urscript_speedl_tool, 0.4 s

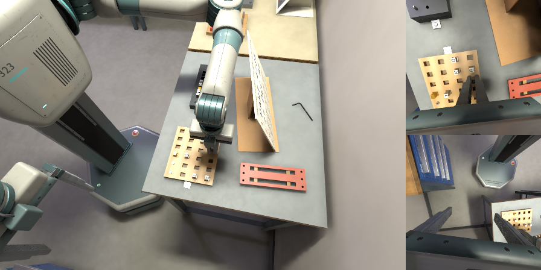R -320 466 47, 0 100 0, 44 0 90, 128. L -3 705 296, 0 100 0, 98 0 -20, 11. Base. Camera 1540, -5 89 45, 100 5 0

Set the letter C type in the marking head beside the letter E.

speedl(in_tool([0.000, 0.000, 0.000, 0.00, 0.00, 0.00]), a=5) # right
rq_move(0) # right
speedl(in_tool([0.043, -0.014, -0.103, 0.01, 0.00, 0.00]), a=5) # left
rq_move(241) # left
set_base([0.000, 0.000, 0.000])
